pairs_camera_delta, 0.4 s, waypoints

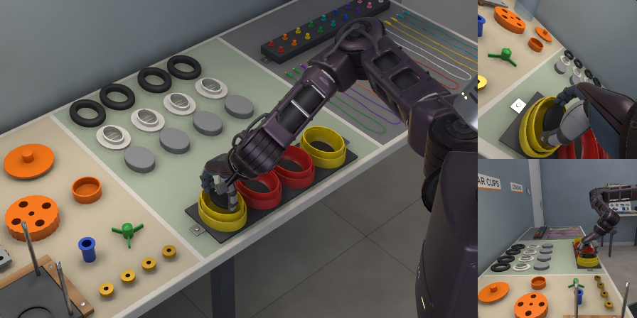R -34 71 1424, 0 74 67, -62 -52 58, 54, tips 13 6 104, 20 71 105, 5 74 106, -8 35 50, -18 34 46. Base. Camera 1061, -1 -74 -67

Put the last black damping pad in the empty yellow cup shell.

position x=+0 y=+1 z=+0 grip=+9 thumb thumb_x=+0 thumb_y=-5 thumb_z=+0 index index_x=+0 index_y=+4 index_z=+0 middle middle_x=+0 middle_y=+4 middle_z=+0 ring ring_x=+0 ring_y=+0 ring_z=+0 little little_x=+1 little_y=+0 little_z=+1
